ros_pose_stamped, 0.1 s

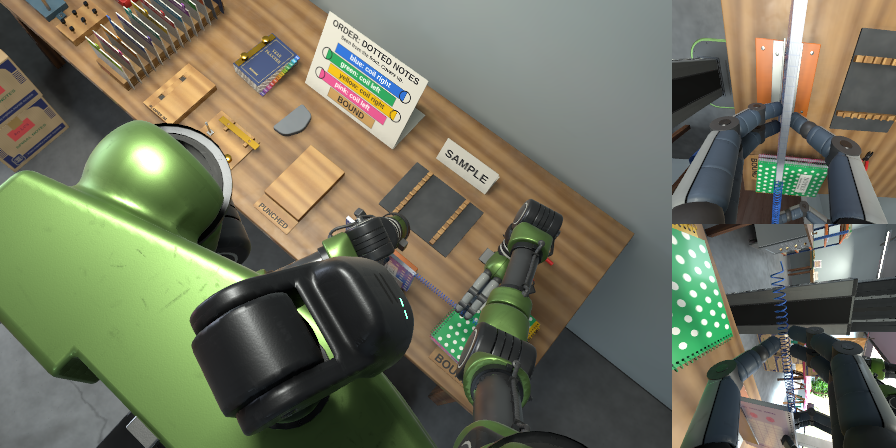R 385 -98 168, -96 1 -28, -27 4 96, 8, tips 0 -12 145, 12 13 146, -12 13 146. L 379 115 151, 0 0 -100, 100 -2 0, 5, tips 0 13 145, 12 -9 146, -12 -10 146. Base. Camera 33 -53 1336, 26 23 -94, 65 -76 -1
right_pose: {position: {x: 0.3850, y: -0.0977, z: 0.1680}, orientation: {x: 0.553, y: -0.576, z: -0.419, w: 0.432}}
right_gripper: {position: 0.0082}
right_thumb: {thumb_x: 0.0000, thumb_y: -0.0123, thumb_z: 0.1451}
right_index: {index_x: 0.0115, index_y: 0.0130, index_z: 0.1458}
right_middle: {middle_x: -0.0115, middle_y: 0.0131, middle_z: 0.1460}
left_pose: {position: {x: 0.3795, y: 0.1150, z: 0.1513}, orientation: {x: -0.715, y: -0.699, z: 0.001, w: 0.000}}
left_gripper: {position: 0.0050}
left_thumb: {thumb_x: 0.0000, thumb_y: 0.0125, thumb_z: 0.1452}
left_index: {index_x: 0.0115, index_y: -0.0095, index_z: 0.1459}
left_middle: {middle_x: -0.0115, middle_y: -0.0096, middle_z: 0.1463}
base: {forward: 0.0000, left: 0.0000, turn_left: 0.000}

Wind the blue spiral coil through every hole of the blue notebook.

right_pose: {position: {x: 0.3849, y: -0.0973, z: 0.1679}, orientation: {x: 0.553, y: -0.577, z: -0.419, w: 0.432}}
right_gripper: {position: 0.0000}
right_thumb: {thumb_x: 0.0000, thumb_y: -0.0061, thumb_z: 0.1430}
right_index: {index_x: 0.0115, index_y: 0.0076, index_z: 0.1437}
right_middle: {middle_x: -0.0115, middle_y: 0.0071, middle_z: 0.1441}
left_pose: {position: {x: 0.3795, y: 0.1149, z: 0.1511}, orientation: {x: -0.715, y: -0.699, z: 0.001, w: 0.000}}
left_gripper: {position: 0.0090}
left_thumb: {thumb_x: 0.0000, thumb_y: 0.0152, thumb_z: 0.1452}
left_index: {index_x: 0.0115, index_y: -0.0120, index_z: 0.1459}
left_middle: {middle_x: -0.0115, middle_y: -0.0123, middle_z: 0.1463}
base: {forward: -0.0001, left: 0.0001, turn_left: 0.000}
